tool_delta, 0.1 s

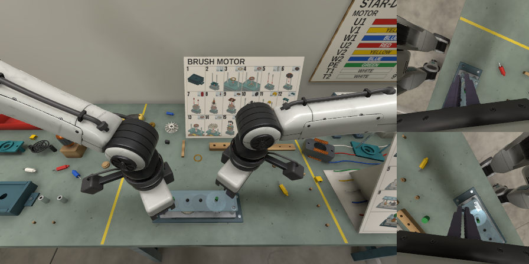R 94 457 193, 0 100 1, -65 0 -76, 7. L -96 458 153, 0 100 0, -51 0 86, 11. Base. Head 0 48. Camera 531, 0 74 67, 100 0 0

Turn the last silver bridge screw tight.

R500499500500500501493 L500501500500500499511 B500500500
